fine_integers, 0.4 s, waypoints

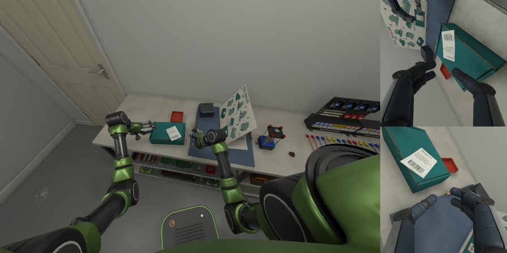R 564 -132 153, 82 19 -55, 55 -57 61, 24, tips 0 -21 145, 12 21 146, -12 21 146. L 641 118 185, 25 -78 -57, 1 59 -81, 30, tips 0 25 146, 12 -23 147, -12 -23 147. Base. Head -12 52. Camera 108 -16 843, 60 -13 -79, -21 -98 0
56449,-13187,15340,22004,12756,13180,2443,0,-2085,14489,1152,2076,14602,-1152,2060,14596,64135,11797,18486,-1576,25964,-13227,3043,0,2458,14580,1151,-2293,14697,-1152,-2296,14680,0,0,0,-2085,9061

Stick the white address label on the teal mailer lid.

56296,-2688,10038,13747,16073,13218,2637,0,-2253,14515,1151,2107,14646,-1152,2091,14640,69406,9737,18456,-11367,21091,-14967,3081,0,2507,14589,1152,-2326,14705,-1151,-2329,14688,-1,-3,-3,-2060,9070
